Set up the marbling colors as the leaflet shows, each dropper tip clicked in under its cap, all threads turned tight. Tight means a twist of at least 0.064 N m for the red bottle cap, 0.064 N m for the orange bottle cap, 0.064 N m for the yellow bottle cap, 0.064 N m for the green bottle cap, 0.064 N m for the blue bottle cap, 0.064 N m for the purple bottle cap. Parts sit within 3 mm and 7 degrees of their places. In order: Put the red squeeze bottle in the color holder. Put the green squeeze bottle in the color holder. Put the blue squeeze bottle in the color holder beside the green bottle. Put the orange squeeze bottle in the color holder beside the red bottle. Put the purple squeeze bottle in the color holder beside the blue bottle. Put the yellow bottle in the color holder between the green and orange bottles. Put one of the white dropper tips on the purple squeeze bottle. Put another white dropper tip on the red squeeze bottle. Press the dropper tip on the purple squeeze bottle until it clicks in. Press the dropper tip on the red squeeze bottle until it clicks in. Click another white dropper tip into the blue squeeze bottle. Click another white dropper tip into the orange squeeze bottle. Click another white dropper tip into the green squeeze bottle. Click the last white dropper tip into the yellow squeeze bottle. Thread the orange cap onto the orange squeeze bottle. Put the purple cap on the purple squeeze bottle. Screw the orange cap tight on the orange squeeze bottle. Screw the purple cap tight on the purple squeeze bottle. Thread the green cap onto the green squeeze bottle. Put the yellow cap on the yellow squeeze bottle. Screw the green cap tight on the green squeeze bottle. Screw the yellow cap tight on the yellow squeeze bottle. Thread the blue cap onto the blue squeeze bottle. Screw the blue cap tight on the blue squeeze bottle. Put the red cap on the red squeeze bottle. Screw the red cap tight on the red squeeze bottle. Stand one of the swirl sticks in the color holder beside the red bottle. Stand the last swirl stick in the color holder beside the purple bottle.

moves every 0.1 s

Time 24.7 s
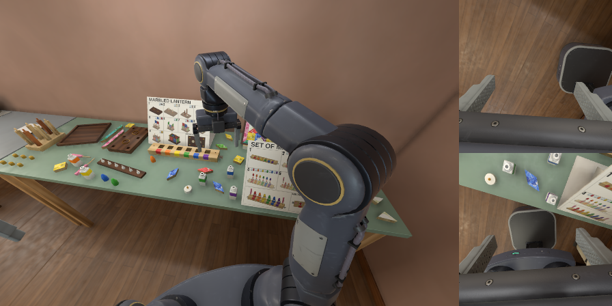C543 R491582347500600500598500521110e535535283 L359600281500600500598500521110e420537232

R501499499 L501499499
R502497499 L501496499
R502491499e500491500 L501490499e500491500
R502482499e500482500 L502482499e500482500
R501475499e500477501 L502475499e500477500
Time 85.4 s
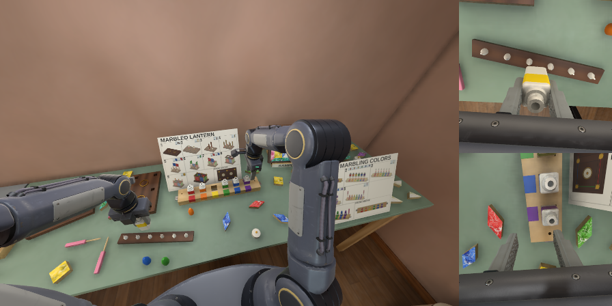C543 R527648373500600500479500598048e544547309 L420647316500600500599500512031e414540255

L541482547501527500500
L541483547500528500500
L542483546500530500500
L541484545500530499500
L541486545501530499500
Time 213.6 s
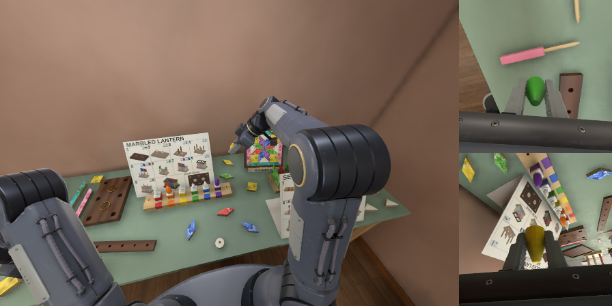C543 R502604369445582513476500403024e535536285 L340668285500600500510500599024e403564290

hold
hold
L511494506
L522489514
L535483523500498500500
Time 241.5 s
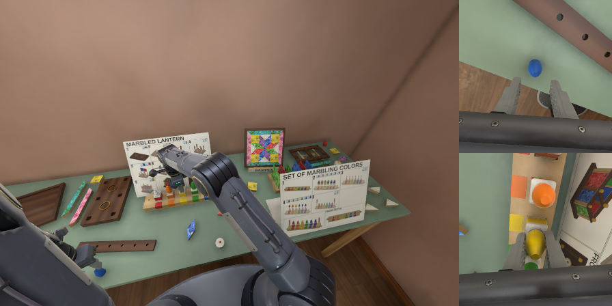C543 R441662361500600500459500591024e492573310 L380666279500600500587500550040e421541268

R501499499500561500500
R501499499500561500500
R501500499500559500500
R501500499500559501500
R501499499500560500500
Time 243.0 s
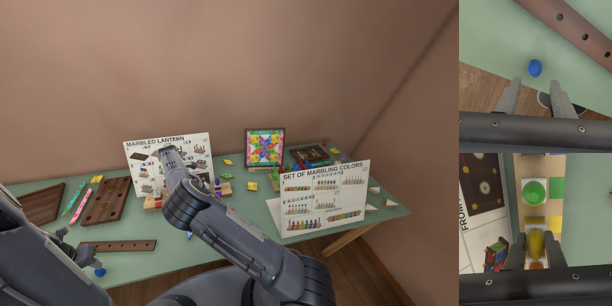C543 R441662361500600500516500401024e477581295 L380666279500600500587500550040e421541268

R501500499500560501500
R501500499500561500500e493509493
R501499499500558500500
R501499499500547500500
R501499499500532501500
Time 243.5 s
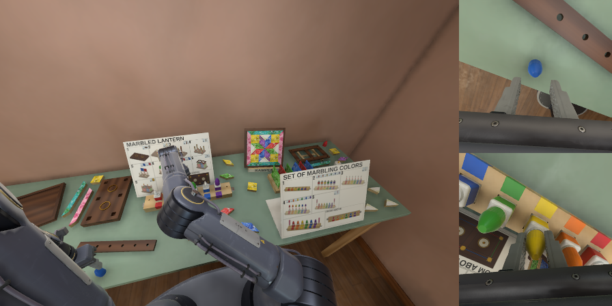C543 R441662361500600500427500431024e474584293 L380666279500600500587500550040e421541268

R501499499500517501500
hold
R501499499500501500500
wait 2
R501499499500500500510
R501499499500500500509
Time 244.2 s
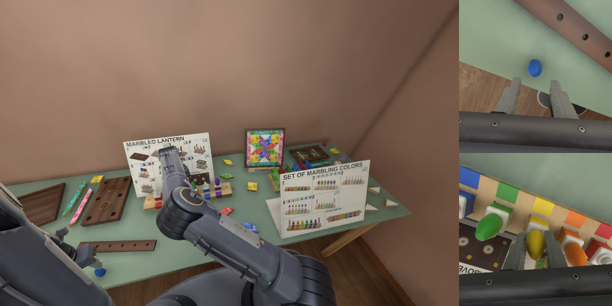C543 R441662361500600500421500439024e474585292 L380666279500600500587500550040e421541268

hold
hold
hold
hold
R501499500500496501500
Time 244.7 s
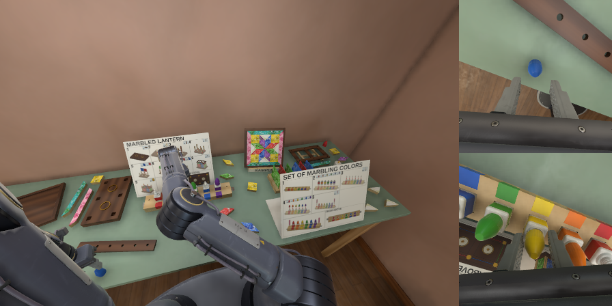C543 R441662361500600500421500438033e474585292 L380666279500600500587500550040e421541268

R501499500500476500500e501500502
R502499499500455500500
R502500499500444500500
R502499499500442500500
R501499499500441500500e506495506
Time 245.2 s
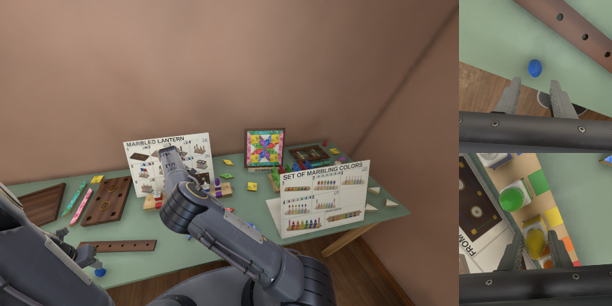C543 R441662361500600500496500400033e476582294 L380666279500600500587500550040e421541268

R501499499500441500500
R501500499500442500500
R501499499500441500500
R502499500500441500500
R501499499500441500500e506496507
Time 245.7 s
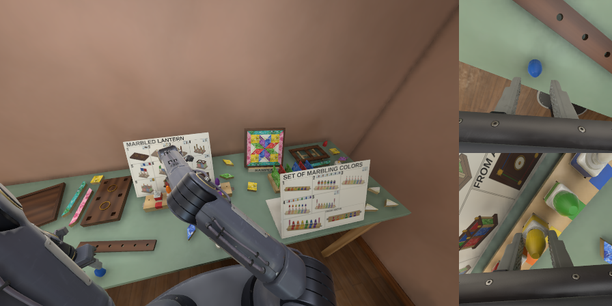C543 R441662361500600500579500438033e480578298 L380666279500600500587500550040e421541268

R501499499500441500500
R501499499500441500500
R502499500500441500500
R501499499500441500500
R501499499500442500500e507498508
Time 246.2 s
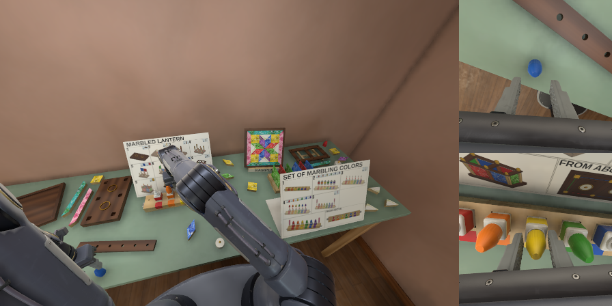C543 R441662361500600500587500549033e485575302 L380666279500600500587500550040e421541268

R501499499500441500500
R501499499500441500500
R501499499500441500500
R502499500500442500500
R501499499500442500500
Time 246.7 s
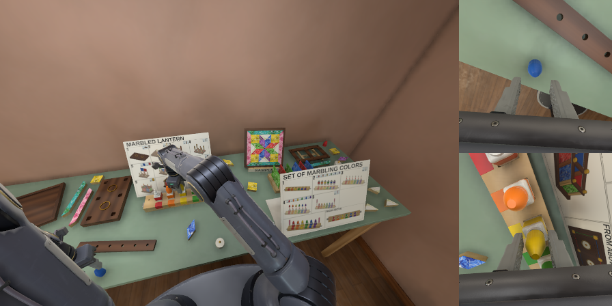C543 R441662361500600500499500600033e490574307 L380666279500600500587500550040e421541268

R501499499500442500500e507500508
R501499499500441500500
R501499499501442500500
R502499500500443501500
R502499499500441500500
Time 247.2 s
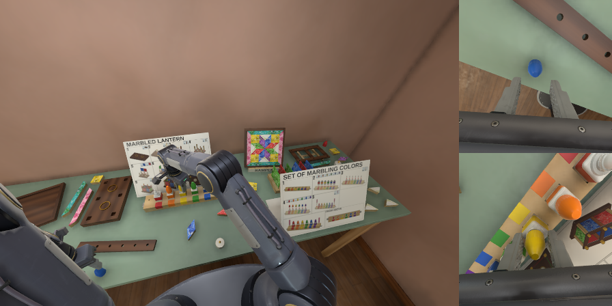C543 R441662361500600500417500556033e495573312 L380666279500600500587500550040e421541268

R501500499500442500500
R500500499500442500500e506503508
R501499500500441500500
R501499499500441500500
R502499499500445500487
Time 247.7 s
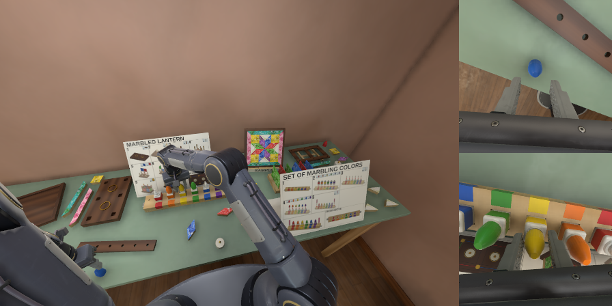C543 R441662361500600500411500455033e499574317 L380666279500600500587500550040e421541268

R502499499500464501500
hold
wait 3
R501499499500500500494
hold
hold
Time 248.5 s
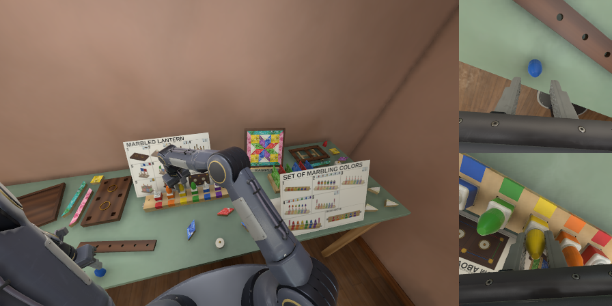C543 R441662361500600500429500430024e501575319 L380666279500600500587500550040e421541268

R501499499500524500500
R501499499500549500500
R501499499500560500500
R501500499500560500500e488499488
R501500499500560500500
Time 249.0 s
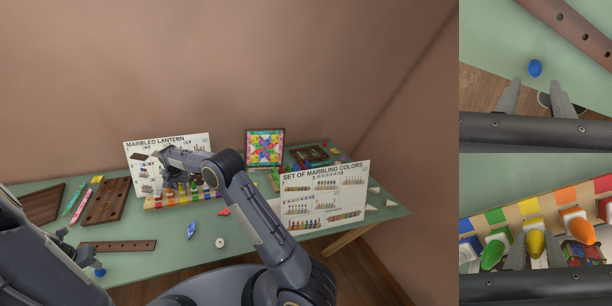C543 R441662361500600500401500510024e497573315 L380666279500600500587500550040e421541268

R501499499500560500500
R501499499500562500500
R501499499500560500500
R501500499500560500500
R501500499500560501500e488502489
